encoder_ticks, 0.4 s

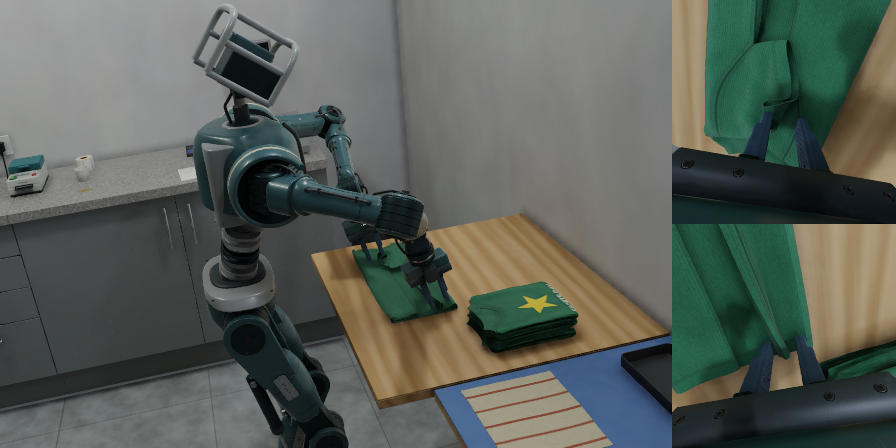R joints 86 46 -120 114 -125 58 -8, 424 -195 33, 27 0 -96, 96 0 27, 29. L joints 81 36 -118 125 48 -71 12, 346 121 36, 25 0 -97, -97 0 -25, 29. Torso joints 453. Base. Camera -84 -1768 970, 16 91 -39, 97 -22 -11
3024,2571,684,3349,621,2713,1962,29,2972,2454,703,3473,2593,1245,2186,29,453,0,0,2048

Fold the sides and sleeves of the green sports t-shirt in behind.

3031,2569,685,3342,695,2723,1920,29,2974,2457,709,3476,2649,1247,2164,29,452,0,0,2048
